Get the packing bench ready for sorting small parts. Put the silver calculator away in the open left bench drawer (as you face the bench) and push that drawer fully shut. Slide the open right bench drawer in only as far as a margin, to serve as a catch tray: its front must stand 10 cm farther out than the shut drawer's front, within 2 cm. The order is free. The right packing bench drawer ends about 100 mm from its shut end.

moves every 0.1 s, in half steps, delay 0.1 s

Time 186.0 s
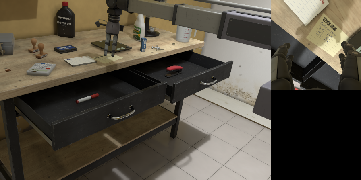C526 R476604581494600506501494600126t518426647i518574647m482574647r482426647e499543561

hold
R494500498496496498500t500502500i500499500m500499500r500501500
R484500491490490498500t500508503i500488504m500488504r500512504
R468502482489482495500t500502500i500498500m500498500r500502500
R454500474495474491500t500505501i500493502m500493502r500507502
R442500467499468491500t500512502i500482503m500482503r500518503
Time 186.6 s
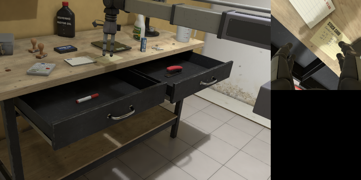C526 R471604578497600500492500600121t518431648i518568648m482568648r482432648e495543563

R439500465502464490500t500501500i500499500m500499500r500501500
R438500463502462490500t500505501i500491501m500491501r500509501
R438500463504464491500t500492497i500512496m500512496r500488496
R438498463504464491500
R438498463504464491500
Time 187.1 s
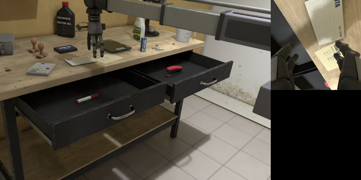C526 R455604569505600503460500592113t518434648i518563649m482563649r482437649e475543554

R438498463504462491500
R438498463506462492500
R438498463505464493500
R438498463507464494500
R438496463507462494500
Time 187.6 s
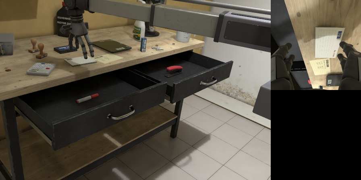C526 R439604559511599510432500573124t518430646i518570647m482570647r482430647e456543543

R440496462508464492500
R439496463509464495500
R437496460509462495500
R438496463509462495500
R439496463509464495500
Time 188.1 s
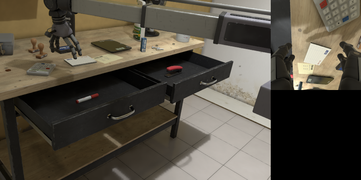C526 R423603549511597521411500546124t518430646i518570647m482570647r482430647e441543528

R441496464510464498500
R440496462510464498500
R442494462510464498500
R443494465509466499500
R452494469508472501500
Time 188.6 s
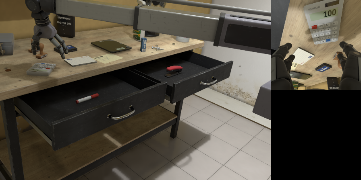C526 R407601540505595532401500515124t518430646i518570647m482570647r482430647e428543514

R466496479506480501500
R481498490503488499500
hold
R499500497
hold
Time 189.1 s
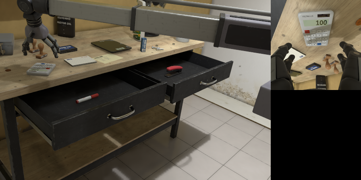C526 R400600536501593536400500502124t518430646i518570647m482570647r482430647e424543507

hold
R500506500
R500518500e503518499
R500536500e502534501
R500550500e503544503
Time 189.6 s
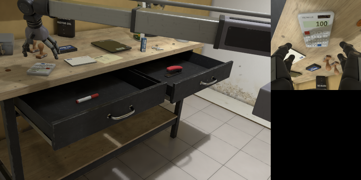C526 R401603536501593536400500502124t518430646i518570647m482570647r482430647e424544507

R500556500e502546505
R500556500e502546505
R500552500e502546501
R500538500e502540494
R500520500e502522494
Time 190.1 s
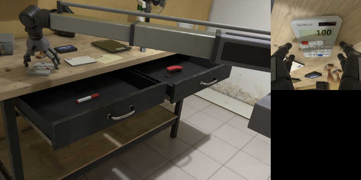C526 R401616536501594535400500502124t518430646i518570647m482570647r482430647e424557507

hold
hold
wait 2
Rt500505500i500497500m500497500r500503500
Rt500510500i500491500m500491500r500509500
Rt500512500i500488500m500488500r500512500
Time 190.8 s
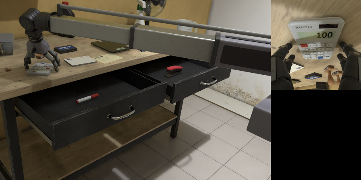C526 R401617536501593536400500502118t518433646i518568647m482568647r482432647e424559507

Rt500509500i500489500m500489500r500511500
Rt500506500i500489500m500489500r500511500
Rt500504500i500501500m500489500r500511500
Ri500503500m500489500r500511500
Rt500495500i500499500m500495500r500505500
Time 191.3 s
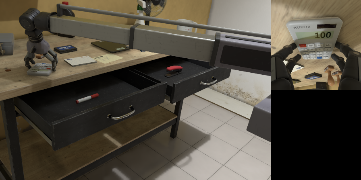C526 R401617536501593536400500502096t518445646i518557647m482549647r482451647e424559507

Rt500504501i500484500m500490500r500509500
Rt500518500i500468498m500476497r500524497
Rt500526499i500462495m500469494r500531494
Ri500465496m500477495
Rt500531497i500459493m500483495r500517495
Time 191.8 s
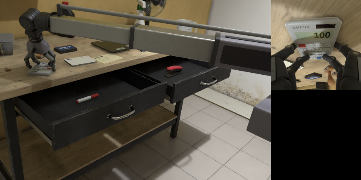C526 R400617536501593536400500502091t518445647i518552647m482521643r482479643e424559507

Rt500530497i500460493m500493498r500507498
Rt500525498i500465495m500502501r500498501
Rt500520499i500470497m500510504r500490504
Rt500515500i500475498m500515504r500485504
Rt500513500i500479499m500514503r500486503
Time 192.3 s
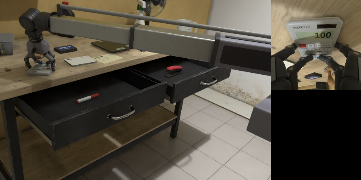C526 R400617536501593536400500502091t518446646i518553646m482518643r482482643e424559507

Rt500512501i500480500m500511502r500489502
R500498500t500515501i500476499m500502501r500498501
R500488500t500520500i500468497m500492498r500508498e503488499
R500472500t500525499i500463495m500485496r500515496e503472499
R500458500i500462495m500487496e503460499
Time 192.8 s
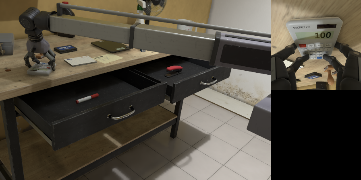C526 R400615536501593536400500502091t518446646i518553646m482524644r482476644e424559507

R500454500t500524499i500465496m500495499r500505499e503456499
R500464500t500521499i500468497m500503501r500497501e503466499
R500482500t500516500i500475499m500511503r500490503
Rt500514500i500478499m500512503r500488503
Rt500513500i500479499m500510502r500490502
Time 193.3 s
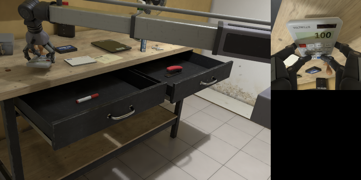C526 R400607536501593536400500502091t518446646i518553646m482522644r482478644e424550507

Rt500515500i500477499m500504500r500496500
Rt500518500i500471498m500495499r500504499
R501498498500498500500t500522499i500465496m500489497r500511497
R508498491499494502500t500524499i500464496m500489497r500511497
R519500480499488502500t500522500i500466497m500494499r500506499
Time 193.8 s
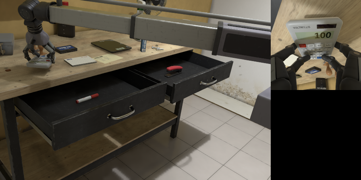C526 R401607536500593536400500501091t518446646i518553646m482521643r482479643e424550507

R537500464500478500500t500520500i500469497m500501501r500499501
R550500449502470501500t500518500i500472498m500506502r500494502
R560500441502464501500t500516500i500475499m500508502r500492502
R563500440500462500500t500514500i500477499m500508501r500492501
R560500441498462499500m500506501r500494501
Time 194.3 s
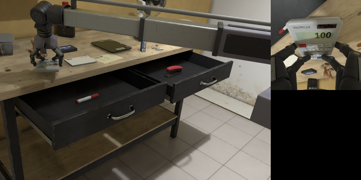C526 R412607524491593535403500476091t518446646i518553646m482524645r482476644e439550497

R561500439500462500500t500516500i500474499m500501500r500500501
R562500437500462500500t500520500i500469498m500494499r500506499
R561500439500462500500t500522500i500466497m500491498r500510498
R557500442498462499500i500467497r500507498
R557500444498464499500t500520500i500469498m500498500r500501500
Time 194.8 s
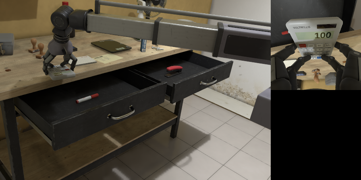C526 R428607508479593530417500444091t518446646i518553646m482521644r482480644e462550484

R543500455500474500500t500518500i500472498m500504501r500496501
R530500469500482500500t500516500i500474498m500506501r500493501
R515502485500490500500t500515500i500476499m500507501r500493501
R504500495t500514500i500477499m500505501
Rt500517500i500474498m500500501r500501500
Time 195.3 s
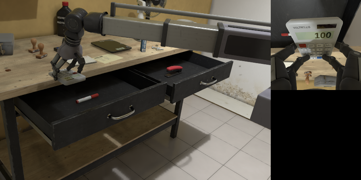C526 R436607499474593525429500430091t518446646i518553646m482525645r482474645e476550478

R500500500t500520500i500469498m500494499r500506499
Rt500522500i500467497m500492498r500508498
R500506500t500521500i500468497m500495498r500505499e502506501
R500516500t500519500i500470498m500500499r500501500e500516500
R500528500t500517500i500473498m500504501r500496501e500528500
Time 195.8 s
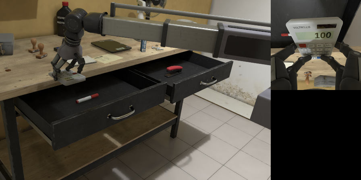C526 R436608499474593525429500430091t518446646i518553646m482520643r482480643e476550478

R500538500t500516500i500475499m500506502r500494501e500538500
R500548500t500515500m500505502r500494501e499544502
R500558500r500497501e496546505
R500556500t500517500i500473498m500499499r500501500e496546505
R500556500t500518500i500472498m500497499r500503499e499546502
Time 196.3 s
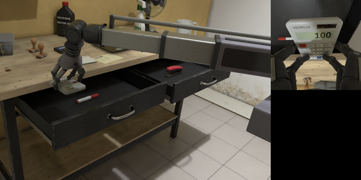C526 R436619499475594525429500430091t518446646i518553646m482526645r482474645e476560478

R501556498t500519500i500471498m500497499e499544502
R500556500e499544502
R500556500t500518500r500501500e500546500
R500558500e499546502
R501554498e500544500
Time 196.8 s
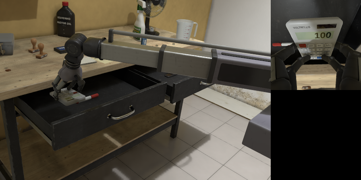C526 R436632499475594524429500430091t518446646i518553646m482523644r482477644e475573478

R500556500i500472498m500501500r500499500e500544500
R500556500e499544502
R500556500e499546502
R500554500e502546501
R500554500e500546500
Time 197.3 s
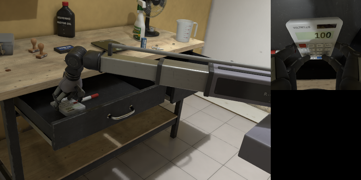C526 R436644499475594524429500430091t518446646i518553646m482523644r482477644e475585478

R500552500e502546501
R500546500e503544497
R500534500e506538496
R500518500e503520499
Re502506501
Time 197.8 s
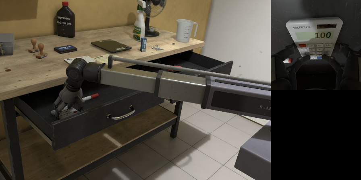C526 R436655499474593525429500430091t518446646i518553646m482524644r482476644e476597478

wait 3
Rt500510500i500485500
R500502500t500501500i500499500
Rt500499500i500501500m500501500r500499500
Rt500499500i500501500m500502500r500498500
Rt500498500i500501500m500503500r500497500
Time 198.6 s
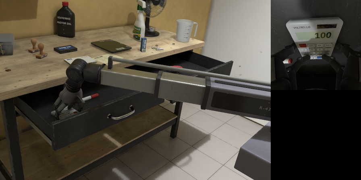C526 R436655499474593525429500430095t518445646i518555646m482524644r482476644e476598478

Rt500498500i500502500m500503500r500497500
Rt500494500i500507500m500513501r500487501
Rt500491500i500512500m500525502r500475502
Rt500490500i500515500m500533502r500467502
Rt500489501i500512500m500531501r500471501
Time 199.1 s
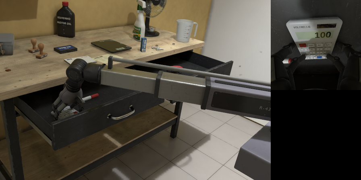C526 R436655499474593525429500430113t518436646i518565646m482543646r482457646e476598478

Rt500494502m500521500r500479500
Rt500496501
Rt500499500
Rt500501499
Rt500503500i500498501
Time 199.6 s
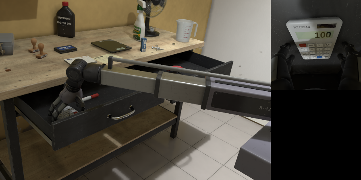C526 R436655499474593525429500430126t518427647i518575646m482570647r482430647e476598478

Rt500503500i500497501
Rt500502500i500496500
Ri500496500
hold
R500496500
R500488500e502488501
R500474500e502474501
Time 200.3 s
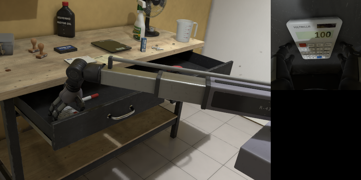C526 R436654499474593525429500430122t518431647i518569647m482570647r482430647e476597478

R500458500e503462499
R500446500e506456496
R501440498e507454494
R500442500e506454496
R500442500e503454499
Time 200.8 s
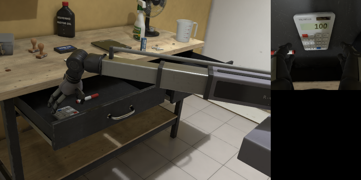C526 R436643499473593526429500430122t518431647i518569647m482570647r482430647e476588477

R500444500e502456501
R500446500e502456501
R500446500e502456501
R500444500e502454501
R502446501e502454501
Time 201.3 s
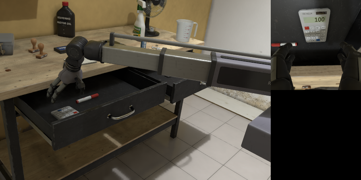C526 R436631499473593526429500430122t518431647i518569647m482570647r482430647e476575477

R500456500e498454504
R500472500e496470505
hold
hold
hold
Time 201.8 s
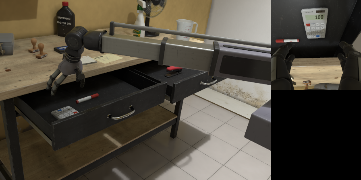C526 R436623499475593525429500430122t518431647i518569647m482570647r482430647e476566478

hold
R517498496t500501500i500499500m500499500r500501500
R537498490502500501500t500506500i500493500m500493500r500507500
R566498482504500502500t500511500i500489500m500489500r500512500
R587498478t500510500i500489500m500489500r500511500
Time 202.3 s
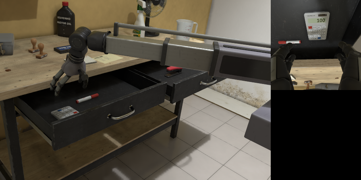C526 R441623498474593526429500430114t518435647i518564647m482565647r482435647e480566477

R602496476503500503500t500507500i500489500m500489500r500511500
R606496476503500503500t500505500i500489500m500489500r500511500
R607498474503500503500t500505500i500489500m500489500r500511500
R605498473503500503500t500506500i500489500m500489500r500511500
R607496474503500503500t500507500i500489500m500489500r500512500
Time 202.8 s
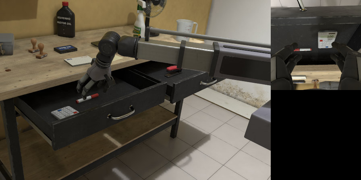C526 R468622491471591529429500430084t518447647i518547647m482548647r482453647e507566469

R607496474504500502500t500508500i500489500m500489500r500512500
R607496474504500502500t500509500i500488500m500488500r500512500
R607496474503500503500t500509500i500488500m500488500r500512500
R602496474503500503500t500509500i500488500m500488500r500512500
R593496476504500502500t500511500i500487500m500487500r500513500
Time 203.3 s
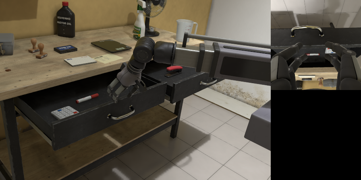C526 R496621484468589531429500430054t518460647i518530647m482531647r482470647e537566461

R572498483t500512500i500487500m500487500r500513500
R550498489t500513500i500488500m500487500r500512500
R524500495500500500500t500513499i500494499m500494499r500506499
Rt500514499i500495499m500495499r500505499
Rt500503499i500494498m500495498r500505498
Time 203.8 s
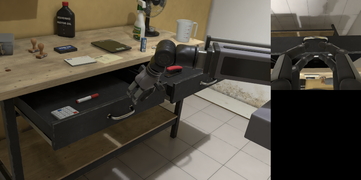C526 R510621481467589533429500429019t518480647i518514647m482514647r482486647e555566456

R500500500t500506497i500485495m500485495r500514495
Rt500504500i500500501m500499500r500500501
R500500500t500505499i500496499m500496499r500504499
R500506500t500497502i500507502m500505502r500495502e500506500
R500518500t500499501i500504501m500503501r500497501e500518500
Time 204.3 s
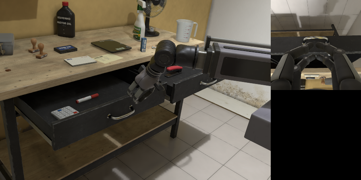C526 R510621481468589533429500430003t518488645i518507645m482508645r482492645e555566456

R500532500t500501501m500504501r500496501e500532500
R500546500i500502501m500502501e497542501
R500556500e496546505
R500560500e494546504
R500558500e497546503
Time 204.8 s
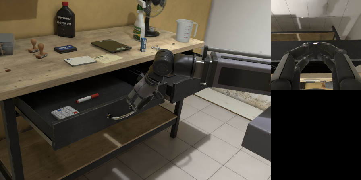C526 R510631481468589532429500430008t518488646i518511647m482512647r482488646e554575456

R500554500e500546500
R500554500e500546500
R500556500e497546501
R500554500e500546500
R500554500e497546501
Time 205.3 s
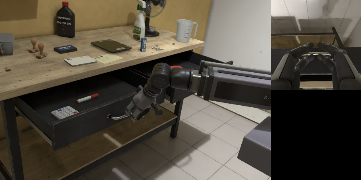C526 R510643481469590532429500430008t518488646i518512647m482512647r482488646e554587456

R498554499e500544500
R500550500e501546498
R500540500e506544496
R500522500e503526497
hold
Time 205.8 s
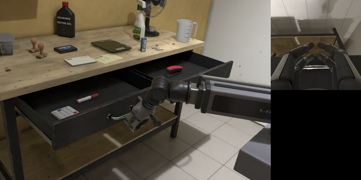C526 R510655481468589533429500430008t518488646i518512647m482512647r482488646e554599456

hold
hold
hold
R492498509503500503500
R483494519506500507500
R476490525508502508500
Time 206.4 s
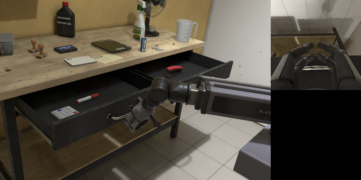C526 R509655481467588534429500430008t518488646i518512647m482512647r482488646e554600456

R473488528508502508500
R459492539
R447496553
R432496567
R432496569
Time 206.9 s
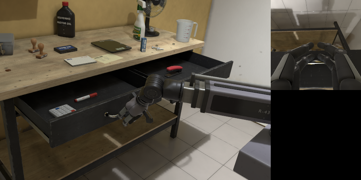C526 R501653490463585538429500430008t518488646i518512647m482512647r482488646e548601461

R431498571
R429498570
R429498570m500500499
R432498569
R432498569m500500499
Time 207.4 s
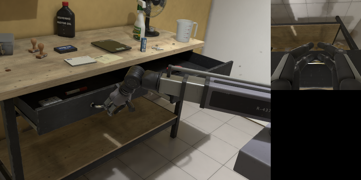C526 R483653508464585537428500430008t518488646i518512647m482512647r482488646e529600477

R432498567
R435498566r500500501
R438498563
R443498556r500501500
R448498552
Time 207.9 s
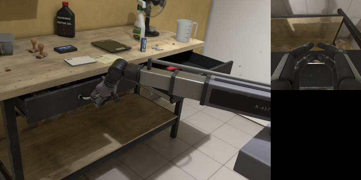C526 R467653525464585537428500430008t518488646i518512647m482512646r482487647e512600493

R454498546
R461498540m500499500
R467498532
R473498528
R478498521r500501499
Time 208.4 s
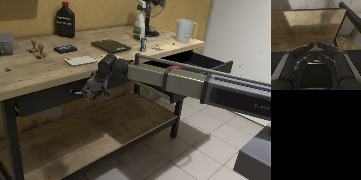C526 R455653536463585538428500430008t518488646i518512647m482512646r482488647e501600503

R485498515
R493500506
hold
Rm500501500r500499500
hold
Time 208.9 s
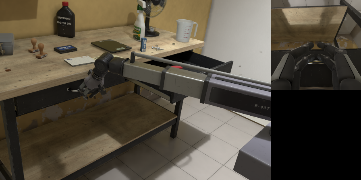C526 R452652540463585538428500430008t518488646i518512647m482512646r482489646e497600507

R500500500
R497500503
R493500506
R492500509
R492500509
R489500511502498501500
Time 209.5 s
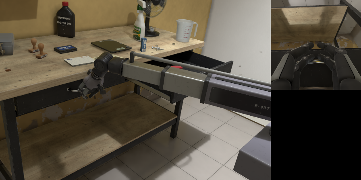C526 R451652541463585538428500430008t518488646i518512647m482512646r482488646e496600507

R486500513m500499501r500500501
R500500500500500500500
Rm500500501
hold
hold
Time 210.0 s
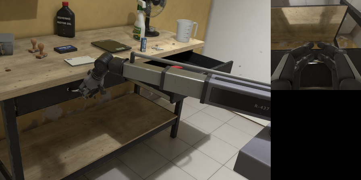C526 R451652541463585538429500430008t518488646i518512647m482512647r482488647e497600507

hold
hold
R516500498498500499500m500500499
R535504493496500498500
R565508486493500495500
R587514480491500490500
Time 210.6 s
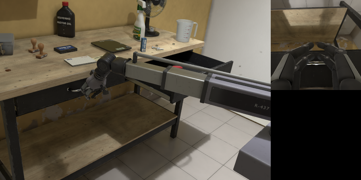C526 R456653540464586536429499430008t518488646i518512647m482512646r482488647e500600507

R601514478489500489500
R606514476488500488500
R605512477488500488500
R607512478488500488500
R606512476489500489500
